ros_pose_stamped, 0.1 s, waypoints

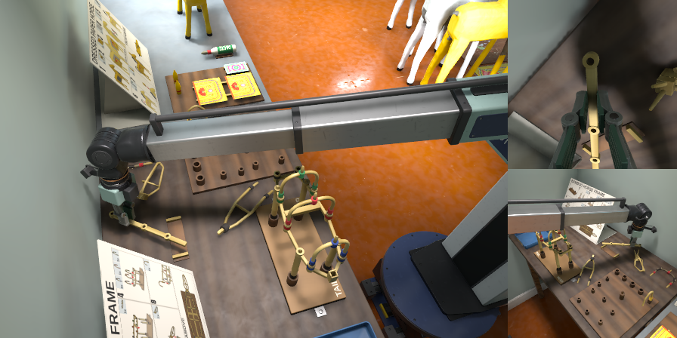R 1034 -250 41, 6 16 -99, -64 -75 -16, 11. Base. Camera 884 317 884, -20 -59 -79, -96 29 3
pose: {position: {x: 1.0336, y: -0.2498, z: 0.0406}, orientation: {x: -0.935, y: 0.345, z: -0.003, w: 0.086}}
gripper: {position: 0.0111}
base: {forward: 0.0000, left: 0.0000, turn_left: 0.000}

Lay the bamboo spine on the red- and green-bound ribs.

pose: {position: {x: 1.0066, y: -0.2355, z: 0.0736}, orientation: {x: -0.964, y: 0.249, z: 0.004, w: 0.090}}
gripper: {position: 0.0003}
base: {forward: -0.0007, left: 0.0000, turn_left: 0.000}
